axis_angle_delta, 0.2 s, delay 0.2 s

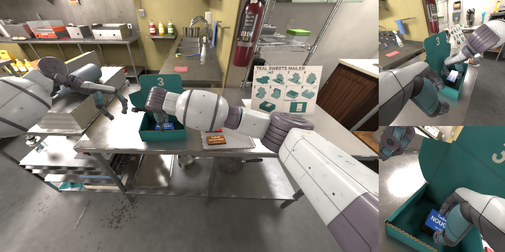R 766 144 56, 1 0 -100, 100 5 1, 49, tips 21 19 153, 30 89 154, 5 89 155. L 715 336 171, -29 -31 -91, -73 68 0, 41, tips 21 -27 154, 30 -88 155, 6 -89 154. Base. Head 0 42. Camera 204 0 550, 74 0 -67, 0 -100 0

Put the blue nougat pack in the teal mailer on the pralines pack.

right position: 0.0 0.0 -2.0; rotation: 0.72 -0.69 0.04 0.4; gripper: 3.5; thumb: 0.1 1.1 -0.1; index: 0.0 -0.7 -0.1; middle: 0.0 -0.5 -0.1
left position: 0.0 0.0 0.0; gripper: 4.1; thumb: 0.0 0.0 0.0; index: 0.0 0.0 0.0; middle: 0.0 0.1 0.0
base: 0.0 0.0 0.0
